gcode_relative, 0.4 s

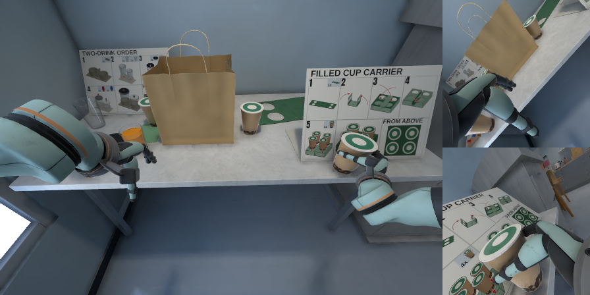R 673 -364 83, 96 20 -18, 20 -98 0, 81, tips 13 -11 103, 18 88 105, 3 89 106. L 493 197 153, 1 0 -100, -100 0 -1, 81, tips 12 11 103, 17 -89 104, 3 -89 105. Base. Head 4 22. Camera 262 6 445, 75 6 -66, 7 -100 -2

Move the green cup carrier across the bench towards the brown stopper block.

T1 G91 G1 X-47.8 Y-7.1 Z15.6 A0.0 B-0.2 C-0.5 S80.6
